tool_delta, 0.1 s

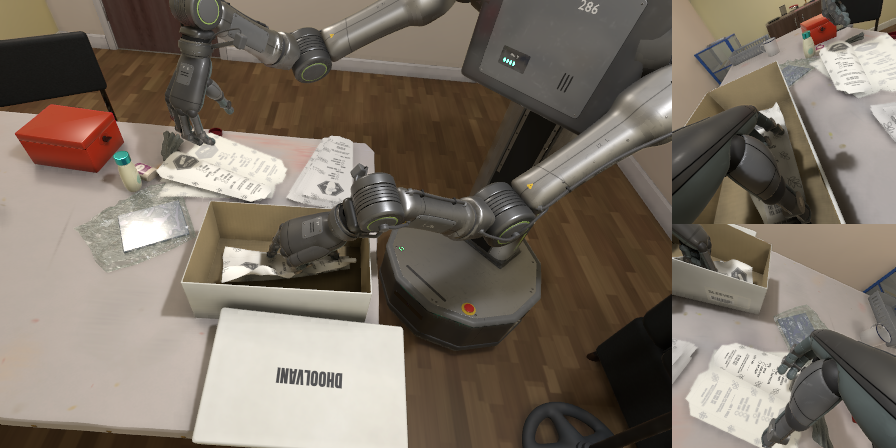R -242 516 745, 18 95 25, -43 31 -85, 76, tips 12 -9 147, 25 84 149, 5 85 149, -15 82 144, -33 82 131. L -25 623 477, -2 98 21, 100 0 9, 77, tips 18 10 148, 25 -121 149, 7 -48 76, -12 -44 70, -25 -45 64. Camera 1367, 5 74 67, 100 -7 0

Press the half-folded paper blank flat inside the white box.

R500500500500500500499t500501500i500500500m500500500r500500500l500500500 L505514482500499501499t501500500i500500500m500500501r500500499l500500500
